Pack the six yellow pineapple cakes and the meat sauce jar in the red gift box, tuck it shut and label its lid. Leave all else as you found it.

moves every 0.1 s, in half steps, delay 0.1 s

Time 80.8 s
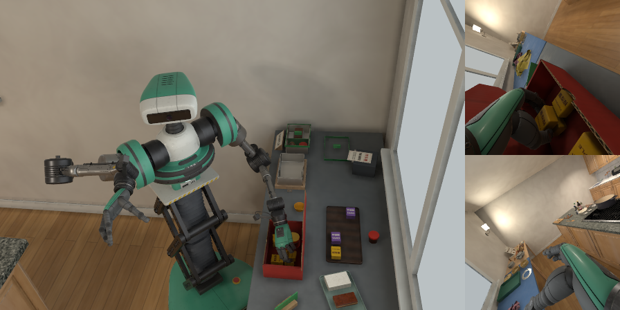C540 R398750470556531424420496440096t515488623i521606624m504606625r487607622l472604602e316761553 L520894547540590485522507597038t515480625i524426626m506426625r490458556l478458550e496859660

L500500500t500505500i500495500m500495500r500500501l500501501
Lt500504500i500496500m500496500r500501502l500501503
L500500500r500501506l501503504
Lr500501505l501502505
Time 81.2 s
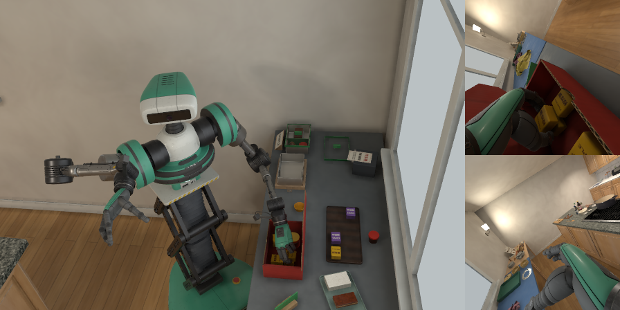C540 R398750470556531424420496440096t515488623i521606624m504606625r487607622l472604602e316761553 L520894547540590485522507597047t515484625i524422626m506422626r490459558l478459552e496859660

Ll500501503
Lr500500502l500500502
Lr500500502l500500502
hold
Lr500500502l501500502
Lr500500502
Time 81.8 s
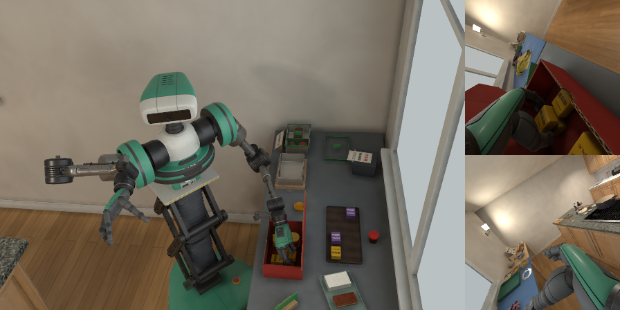C540 R398750470556531424420496440096t515488623i521606624m504606625r487607622l472604602e316761553 L520894547540590485522507597048t515485625i524422626m506421626r490459565l479461558e496859660

L500486500l500500502
L500464500l500500501
L501442508t500505500i500495500m500495500
L498434526t500507500i500493500m500493500
L497438556499498503500
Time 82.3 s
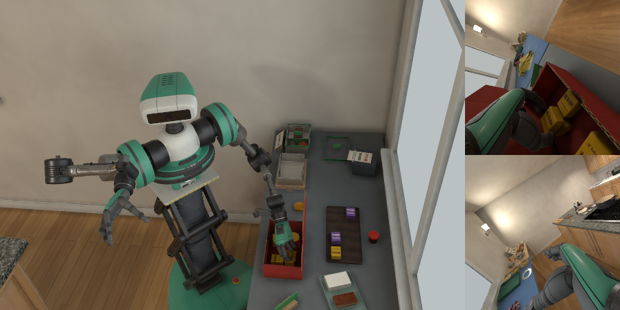C540 R398751470556531424420496440096t515488623i521606624m504606625r487607622l472604602e316761553 L520887548540590485522507597053t515487625i524419626m506419626r490459566l479461560e498857662

L499450587497498505500e504478585
L502462609496498506500e498468610
L503472619496500506500e491456623
L507478620496500506500e484444627
